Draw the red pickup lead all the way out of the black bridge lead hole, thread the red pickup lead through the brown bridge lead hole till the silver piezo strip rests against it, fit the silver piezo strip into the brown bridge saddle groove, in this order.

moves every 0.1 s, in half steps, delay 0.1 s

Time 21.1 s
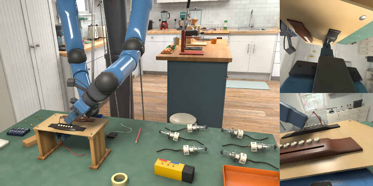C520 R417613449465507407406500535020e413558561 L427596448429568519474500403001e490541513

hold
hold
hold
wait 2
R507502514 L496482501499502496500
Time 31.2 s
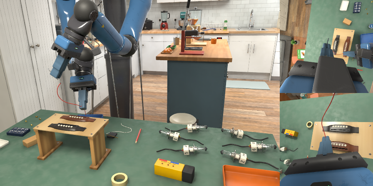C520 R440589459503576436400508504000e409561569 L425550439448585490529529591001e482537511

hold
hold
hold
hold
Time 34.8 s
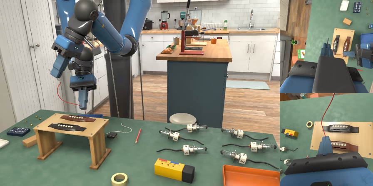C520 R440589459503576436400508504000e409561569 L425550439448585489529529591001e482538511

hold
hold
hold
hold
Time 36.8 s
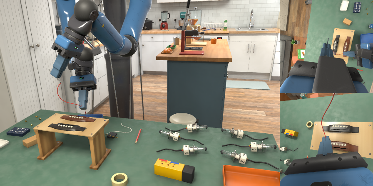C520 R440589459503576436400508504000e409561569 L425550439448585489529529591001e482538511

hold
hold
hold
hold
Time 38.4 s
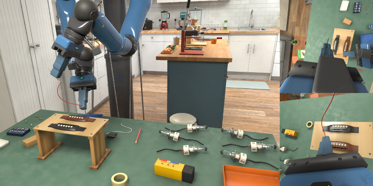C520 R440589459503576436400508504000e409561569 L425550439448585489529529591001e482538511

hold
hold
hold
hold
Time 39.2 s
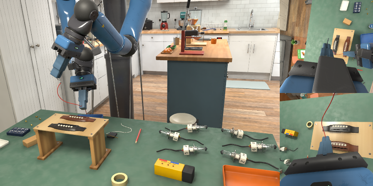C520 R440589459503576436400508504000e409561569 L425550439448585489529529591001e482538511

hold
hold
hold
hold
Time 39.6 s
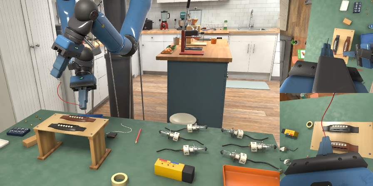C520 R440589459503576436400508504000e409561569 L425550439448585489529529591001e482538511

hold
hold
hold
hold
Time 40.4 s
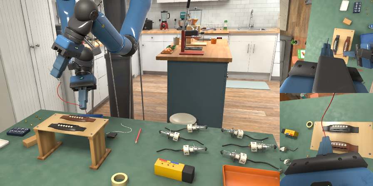C520 R440589459503576436400508504000e409561569 L425550439448585489529529591001e482538511

hold
hold
hold
hold
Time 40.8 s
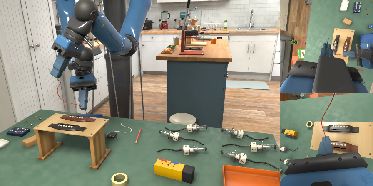C520 R440589459503576436400508504000e409561569 L425550439448585489529529591001e482538511

hold
hold
hold
hold
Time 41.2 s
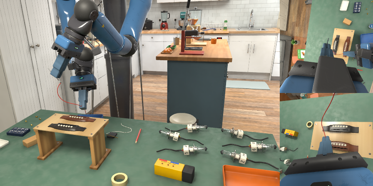C520 R440589459503576436400508504000e409561569 L425550439448585489529529591001e482538511

hold
hold
hold
hold
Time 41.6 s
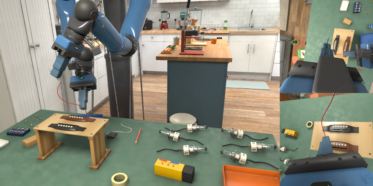C520 R440589459503576436400508504000e409561569 L425550439448585489529529591001e482538511

hold
hold
hold
hold
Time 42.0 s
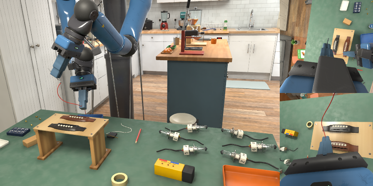C520 R440589459503576436400508504000e409561569 L425550439448585489529529591001e482538511

hold
hold
hold
hold
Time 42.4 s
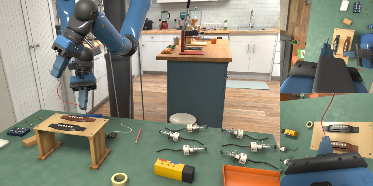C520 R440589459503576436400508504000e409561569 L425550439448585489529529591001e482538511

hold
hold
hold
hold
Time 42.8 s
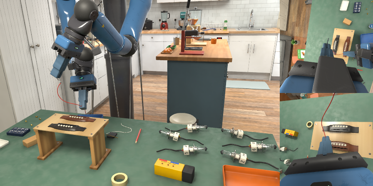C520 R440589459503576436400508504000e409561569 L425550439448585489529529591001e482538511

hold
hold
hold
hold
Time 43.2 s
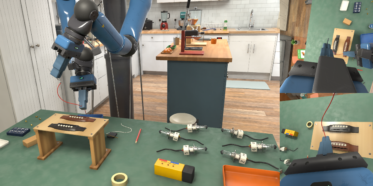C520 R440589459503576436400508504000e409561569 L425550439448585489529529591001e482538511

hold
hold
hold
hold
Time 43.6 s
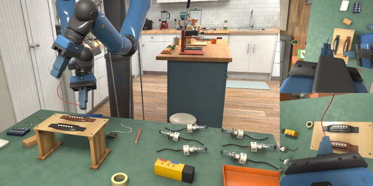C520 R440589459503576436400508504000e409561569 L425550439448585489529529591001e482538511

hold
hold
hold
hold
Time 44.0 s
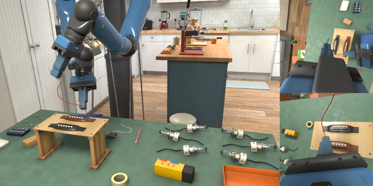C520 R440589459503576436400508504000e409561569 L425550439448585489529529591001e482538511

hold
hold
hold
hold
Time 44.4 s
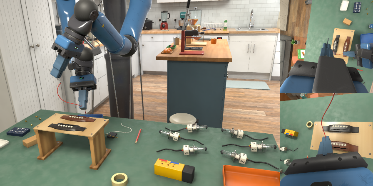C520 R440589459503576436400508504000e409561569 L425550439448585489529529591001e482538511

hold
hold
hold
hold
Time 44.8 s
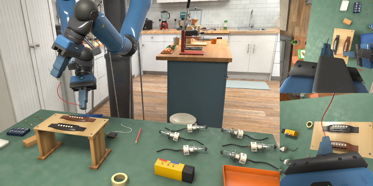C520 R440589459503576436400508504000e409561569 L425550439448585489529529591001e482538511

hold
hold
hold
hold
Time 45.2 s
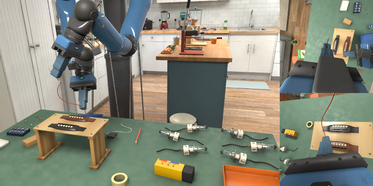C520 R440589459503576436400508504000e409561569 L425550439448585489529529591001e482538511

hold
hold
hold
hold
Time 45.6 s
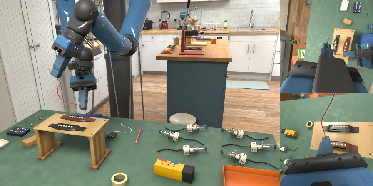C520 R440589459503576436400508504000e409561569 L425550439448585489529529591001e482538511

hold
hold
hold
hold
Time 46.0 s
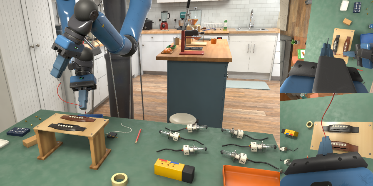C520 R440589459503576436400508504000e409561569 L425550439448585489529529591001e482538511

hold
hold
hold
hold
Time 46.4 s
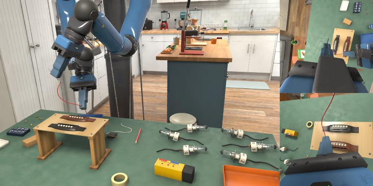C520 R440589459503576436400508504000e409561569 L425550439448585489529529591001e482538511

hold
hold
hold
hold
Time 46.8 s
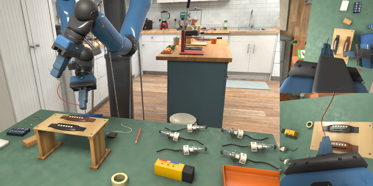C520 R440589459503576436400508504000e409561569 L425550439448585489529529591001e482538511

hold
hold
hold
hold
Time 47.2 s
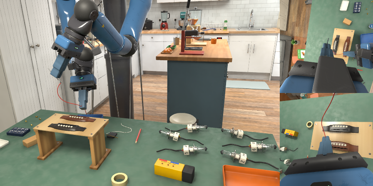C520 R440589459503576436400508504000e409561569 L425550439448585489529529591001e482538511

hold
hold
hold
hold
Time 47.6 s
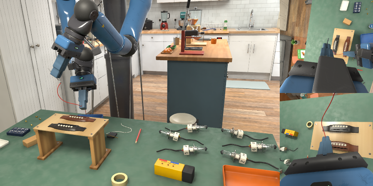C520 R440589459503576436400508504000e409561569 L425550439448585489529529591001e482538511

hold
hold
hold
hold
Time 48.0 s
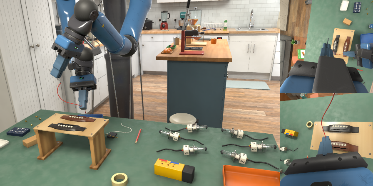C520 R440589459503576436400508504000e409561569 L425550439448585489529529591001e482538511

hold
hold
hold
hold
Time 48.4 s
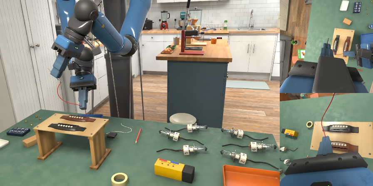C520 R440589459503576436400508504000e409561569 L425550439448585489529529591001e482538511

hold
hold
hold
hold
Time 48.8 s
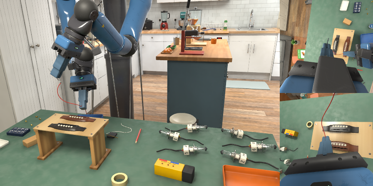C520 R440589459503576436400508504000e409561569 L425550439448585489529529591001e482538511

hold
hold
hold
hold
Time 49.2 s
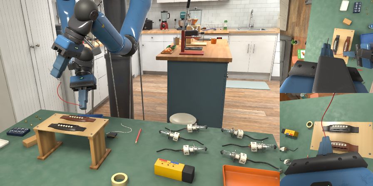C520 R440589459503576436400508504000e409561569 L425550439448585489529529591001e482538511

hold
hold
hold
hold
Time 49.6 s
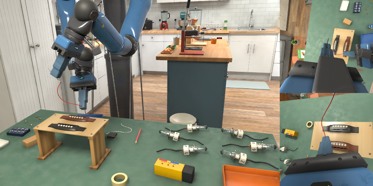C520 R440589459503576436400508504000e409561569 L425550439448585489529529591001e482538511

hold
hold
hold
hold
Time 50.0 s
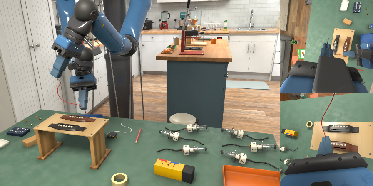C520 R440589459503576436400508504000e409561569 L425550439448585489529529591001e482538511

hold
hold
hold
R499502498494500500500 L501498508494500502500
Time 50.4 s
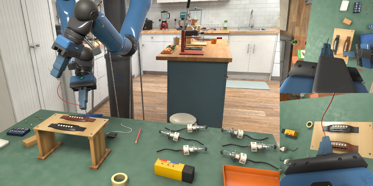C520 R440589459503576436400508504000e409561569 L425550439448585489529529591001e482538511

R499504498488500502500 L503494514489500504500
R500504500487500505500 L506494517487500505500
R502502499487500505500 L506494517489500504500
L503496509492500503500
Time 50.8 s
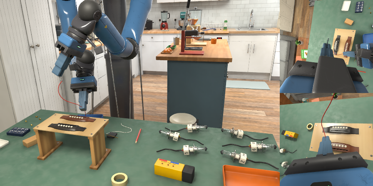C520 R440590458502571430400506504000e408562572 L426549442446582483528537589001e483541515

hold
L500502500
hold
hold
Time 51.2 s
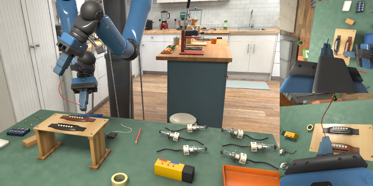C520 R440590458501570428400506504000e408562573 L426549443446582481527539588001e484543517

hold
hold
hold
hold
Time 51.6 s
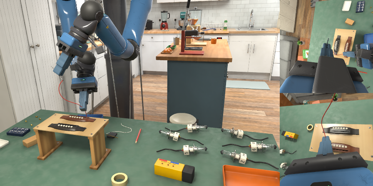C520 R440590458501570428400506504000e408562573 L426549443446582481527539588001e484543517

hold
hold
hold
hold
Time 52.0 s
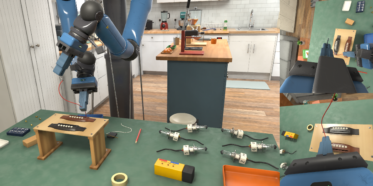C520 R440590458501570428400506504000e408562573 L426549443446582481527539588001e484543517

hold
hold
hold
hold
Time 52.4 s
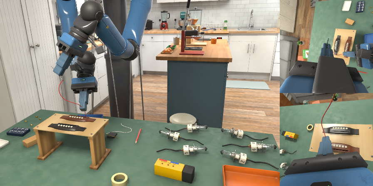C520 R440590458501570428400506504000e408562573 L426549443446582481527539588001e484543517

hold
hold
hold
hold
hold
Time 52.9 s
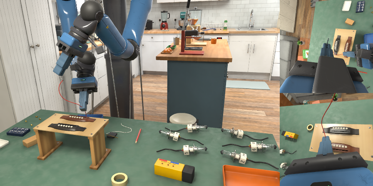C520 R440590458501570428400506504000e408562573 L426549443446582481527539588001e484543517

hold
hold
hold
hold
hold
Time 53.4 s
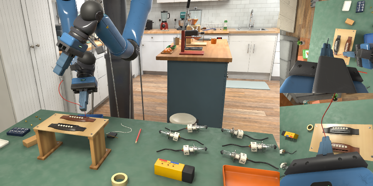C520 R440590458501570428400506504000e408562573 L426549443446582481527539588001e484543517

hold
hold
hold
hold
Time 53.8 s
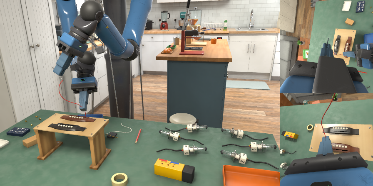C520 R440590458501570428400506504000e408562573 L426549443446582481527539588001e484543517

hold
hold
hold
hold
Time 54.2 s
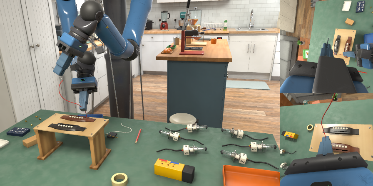C520 R440590458501570428400506504000e408562573 L426549443446582481527539588001e484543517

hold
hold
hold
hold
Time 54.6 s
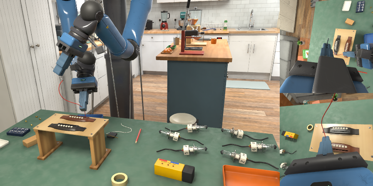C520 R440590458501570428400506504000e408562573 L426549443446582481527539588001e484543517

hold
hold
hold
hold
hold
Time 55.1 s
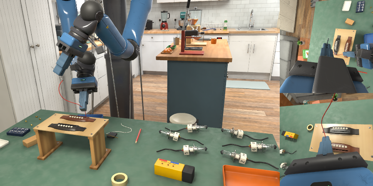C520 R440590458501570428400506504000e408562573 L426549443446582481527539588001e484543517

hold
hold
hold
hold
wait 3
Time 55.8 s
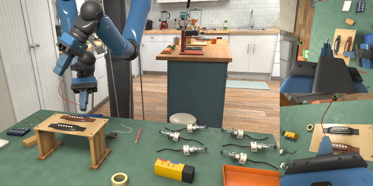C520 R440590458501570428400506504000e408562573 L426549443446582481527539588001e484543517

hold
hold
hold
hold
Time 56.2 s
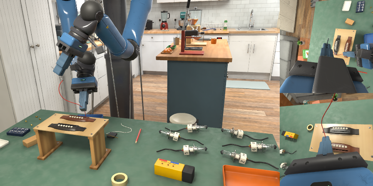C520 R440590458501570428400506504000e408562573 L426549443446582481527539588001e484543517

hold
hold
hold
hold
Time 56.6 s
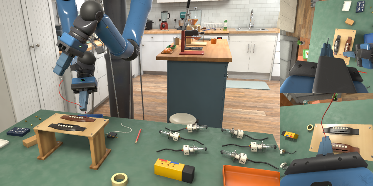C520 R440590458501570428400506504000e408562573 L426549443446582481527539588001e484543517

hold
hold
hold
hold
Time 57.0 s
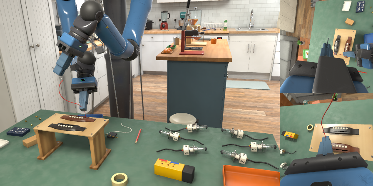C520 R440590458501570428400506504000e408562573 L426549443446582481527539588001e484543517

hold
hold
hold
hold
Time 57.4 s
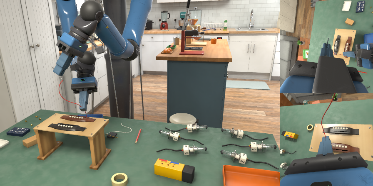C520 R440590458501570428400506504000e408562573 L426549443446582481527539588001e484543517

hold
hold
hold
hold
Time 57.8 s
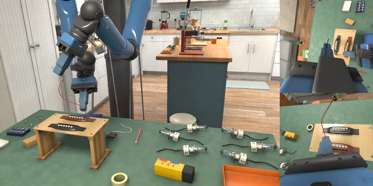C520 R440590458501570428400506504000e408562573 L426549443446582481527539588001e484543517

hold
hold
hold
hold
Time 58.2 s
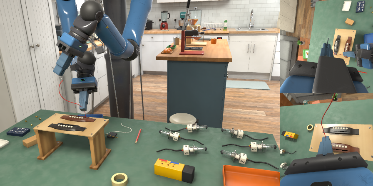C520 R440590458501570428400506504000e408562573 L426549443446582481527539588001e484543517

hold
hold
hold
hold
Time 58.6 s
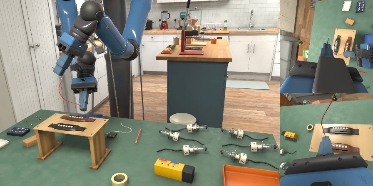C520 R440590458501570428400506504000e408562573 L426549443446582481527539588001e484543517

hold
hold
hold
hold
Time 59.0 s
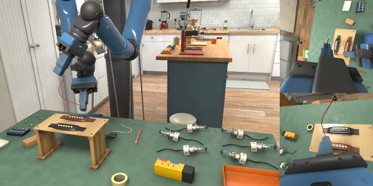C520 R440590458501570428400506504000e408562573 L426549443446582481527539588001e484543517

hold
hold
hold
hold
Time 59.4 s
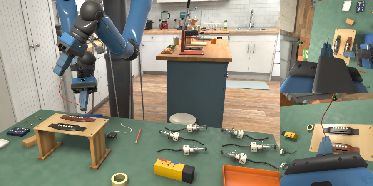C520 R440590458501570428400506504000e408562573 L426549443446582481527539588001e484543517

hold
hold
hold
hold
